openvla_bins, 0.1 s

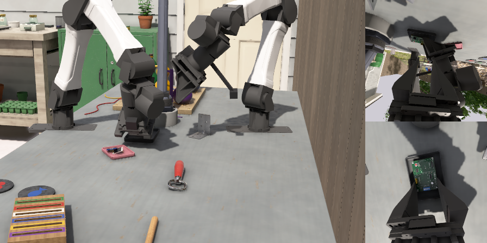R -118 23 1400, 3 74 67, 99 6 -11, 49. L -3 -65 1347, -72 62 32, -20 25 -95, 32. Camera 424, 2 -96 -27

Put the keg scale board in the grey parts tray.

128 129 129 129 128 128 132 128 128 128 128 128 128 110
